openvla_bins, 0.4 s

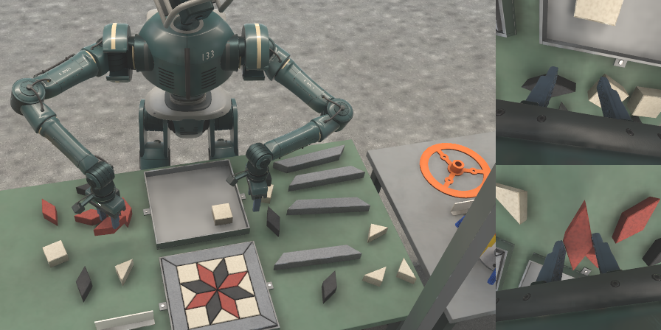R -413 165 1774, -6 66 75, -83 -45 33, 40. L 19 111 1889, -6 66 75, -20 -74 64, 57. Base. Camera 1584, 6 -65 -76

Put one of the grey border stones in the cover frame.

188 105 154 128 125 125 66 201 124 141 128 133 133 133 128 128 128
